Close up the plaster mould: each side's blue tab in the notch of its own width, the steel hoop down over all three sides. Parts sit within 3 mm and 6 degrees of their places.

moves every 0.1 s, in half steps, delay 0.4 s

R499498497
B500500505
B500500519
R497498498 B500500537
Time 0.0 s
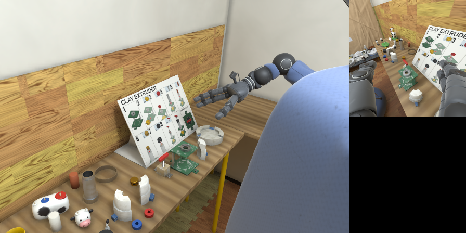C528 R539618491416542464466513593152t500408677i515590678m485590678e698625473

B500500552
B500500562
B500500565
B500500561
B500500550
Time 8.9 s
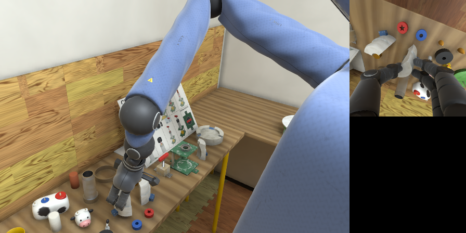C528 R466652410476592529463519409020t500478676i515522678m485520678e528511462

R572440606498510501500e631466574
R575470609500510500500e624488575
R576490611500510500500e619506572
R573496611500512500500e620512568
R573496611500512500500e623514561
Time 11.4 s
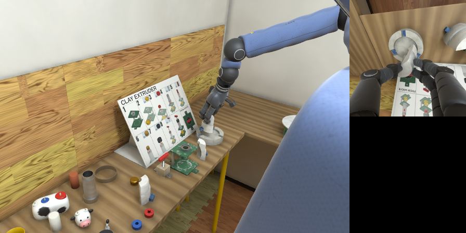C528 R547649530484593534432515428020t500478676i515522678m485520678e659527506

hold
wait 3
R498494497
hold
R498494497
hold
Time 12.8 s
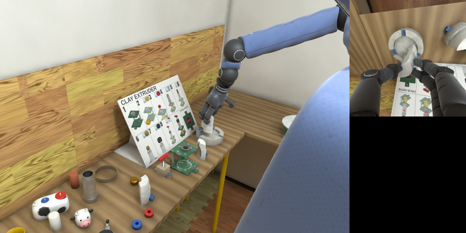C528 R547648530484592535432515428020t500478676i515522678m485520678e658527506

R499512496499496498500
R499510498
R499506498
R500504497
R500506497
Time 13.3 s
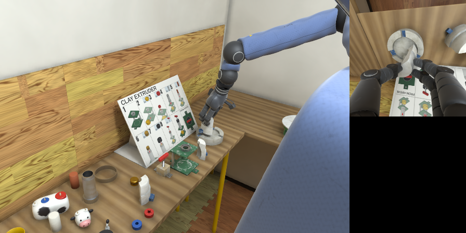C528 R547652530484593533434515426020t500478676i515522678m485520678e658529507

R500506497
R500506497
R499504498
R499502498
R499500496
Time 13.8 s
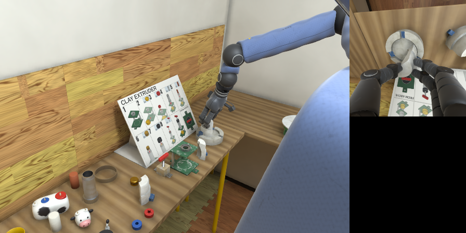C528 R547654530484593533434515426020t500478676i515522678m485520678e658530507

hold
hold
hold
Rt500509497i500491497m500493497
R498496497t500501500i500499500m500499500
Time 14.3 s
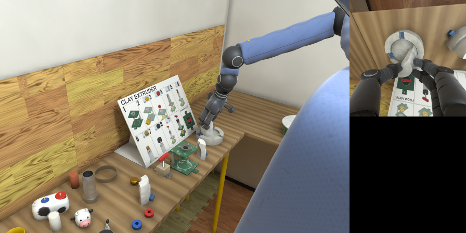C528 R547656530484593533434515426020t500478676i515522678m485520678e658531508

R498494497t500499500i500502500m500501500
R498492497t500498500i500503500m500503500
R499486496
R498476494
R491454482502494499500t500500499e502476493
R478436466504486499500t500497499i500503500m500504500e497464490
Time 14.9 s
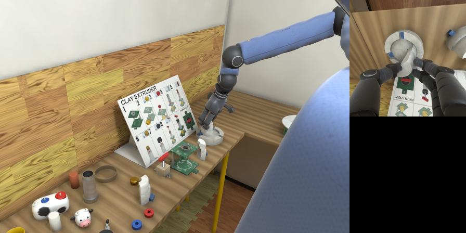C528 R546655530484593533434515426025t500476677i515524678m485522678e657531508

R463430440509474498500t500495500i500505500m500506500e483462491
R449442417512464496500i500504500e468462495
R439464401513456494500t500497501e446466500
R430484392514450492500m500502500
R429496388513448490500t500499500
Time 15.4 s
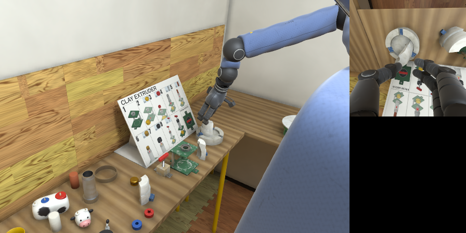C528 R542644523481592534442518420032t500472676i515527678m485526678e656523506

R427498387511448491500e417486505
R427496387509448493500e413484500
R429496385508448491500e409484498
R429498385508448491500e404488495
R426498388508450491500e401490492
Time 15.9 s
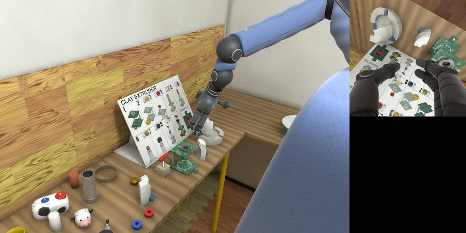C528 R526639499473590536478530407038t500469677i515529678m485529678e641517506

R429498388507448489500e399492486
R427498387507448489500e397490480
R427500387508448488500e390492475
R427504387507450487500e385496469
R428518391508450484500e379504464
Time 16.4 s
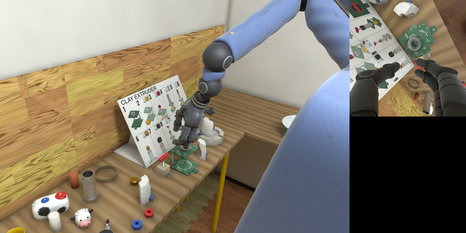C528 R505639467466590528529538412038t500469676i515529678m485530678e607510503

R431534394506452482500e375514459
R440546409506460482500
R454548429506468485500
R474538454503480490500
R490522478502490496500
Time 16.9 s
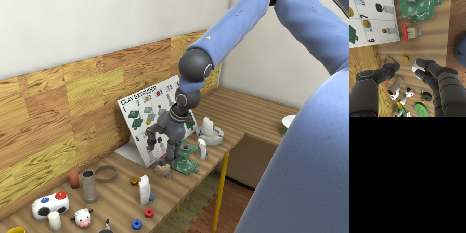C528 R486643439468593519569537438038t500469676i515529678m485530678e573508492

R497506493
hold
hold
hold
hold
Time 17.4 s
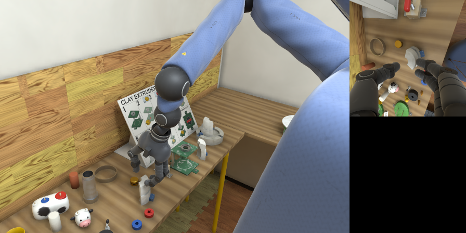C528 R480652428472595517581533452038t500469676i515529678m485530678e557513486

hold
hold
hold
R503500498
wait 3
R500508497
R502518499
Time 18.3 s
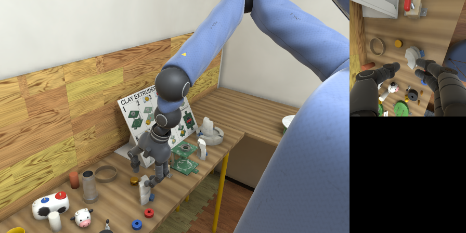C528 R480652428472595517581533452038t500469676i515529678m485530678e557513487

R500528500500498500500
R500532500e496528511
R502534499e495528509
R500530497t500504500i500496500m500496500e493528508
R500522497t500512500i500488500m500488500e496524508
R500512497e501514507
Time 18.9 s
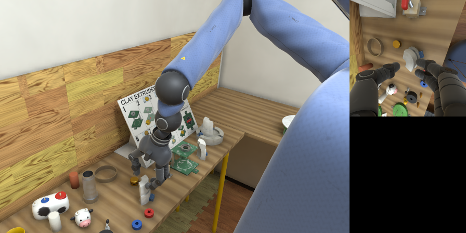C528 R480656429472595517582533452038t500469676i515529678m485530678e556517488

R500506497t500503499i500497499m500498499e502510506
Rt500507497i500496498m500497498e504506505
Rt500515493i500491496m500492496
Rt500518492i500488495m500488496
hold
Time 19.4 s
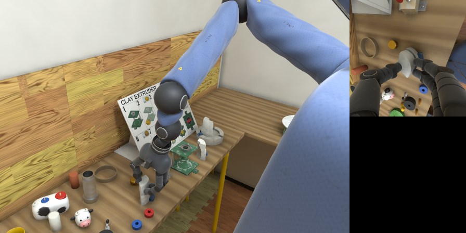C528 R481662429472595517582533452023t500476677i515521679m485522678e554521489

Rt500518493i500487496m500487496
R500498497500500500500
R500488497
R500472497
R501440502
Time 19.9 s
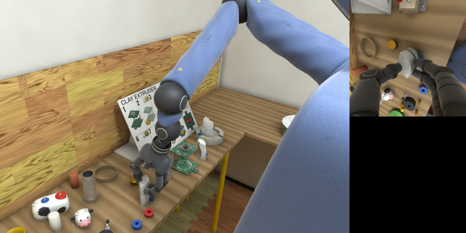C528 R481663429472595516582532452021t500478675i515521677m485522677e554522489

R506410508500496500500t500516494i500485494m500486495e551436503
R520394528500490500500e588426514
R532392549500482500500e622434528
R544406567499476498500e648454541
R551418580499472498500e659470542
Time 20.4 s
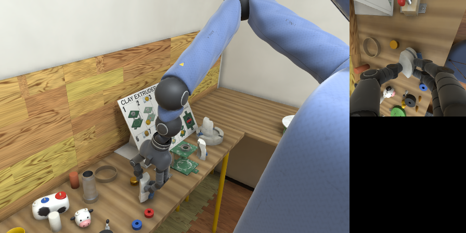C528 R481655430472595516582532452021t500479675i515522678m485522678e560513488

R560442591500468497500e661476535
R563466595502464499500e659494532
R565484601502462499500e657520533
R569494606500462497500e655536530
R570498608500462497500e646538522
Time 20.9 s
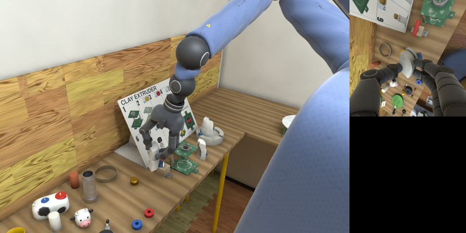C528 R491631445469595510590532469021t500479675i515522678m485522678e596500497

R570498608502462499500e632536512
R570496608502462499500e619532505
R570496608502462499500e604528499
R569496606502460499500e587522494
R569498606503460498500e572522494
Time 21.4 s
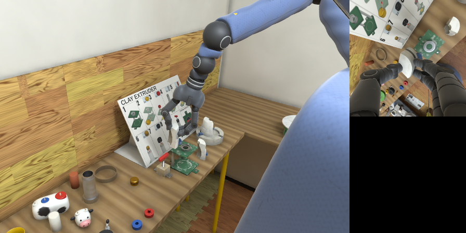C528 R508628470469595500595531498021t500479675i515522678m485522678e628505502

R568496607503460498500e562530497
R568496607503462498500e552546504
R570496608502462499500e542542505
R570498608502460499500e525534506
R567496603503460498500e511528507
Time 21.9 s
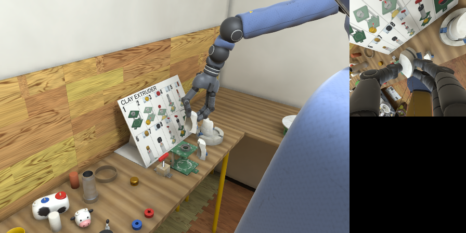C528 R528628501471595489589531535021t500479675i515522678m485522678e658513501

R564496600503462498500e497512505
R556502589503468498500
R546512571503474498500
R529532546503482498500
R516558523503490498500
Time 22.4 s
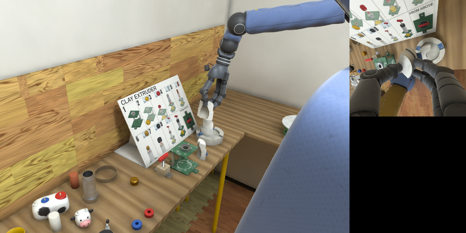C528 R547628529477595481571530564021t500479675i515522678m485522678e665521502

R506578508t500515495m500485495
R500582500502498499500
R499566498
R499538496e491518507
R499514496
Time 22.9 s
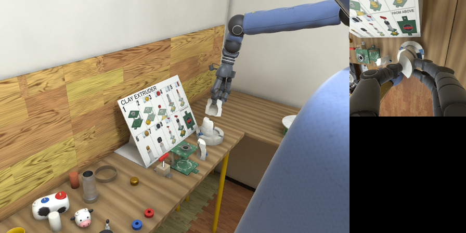C528 R556638543481596478559529575021t500479675i515522678m485522678e661525505

R499502496
hold
hold
hold
hold
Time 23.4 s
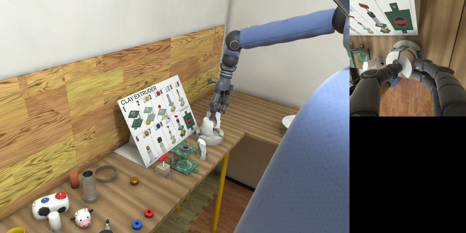C528 R556651544482596478558529576021t500478676i515522678m485522678e660529506

hold
hold
R498494497
hold
R498494497
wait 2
R499498496
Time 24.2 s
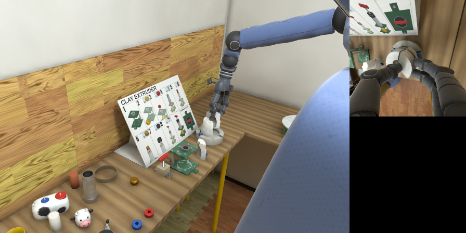C528 R556650544482596478558529576021t500478676i515522678m485522678e660529506

R498498494
R497500490502500499500
R494502487
R493504485503500498500
R494504489
R497504493
R499504496
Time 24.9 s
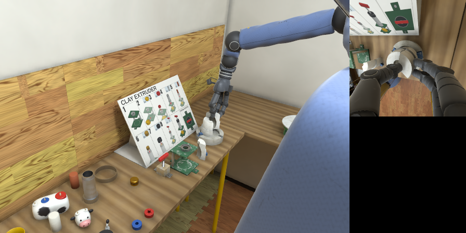C528 R555651542482596478559528576021t500478676i515522678m485522678e659529507

R500506497
R499506498
R499506498
R500504497
R500504497
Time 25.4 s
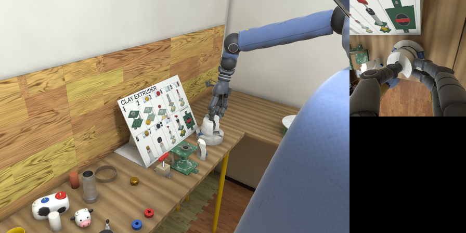C528 R555654541483596479559527576021t500478676i515522678m485522678e658530507

R499504496
hold
R500498497
hold
hold
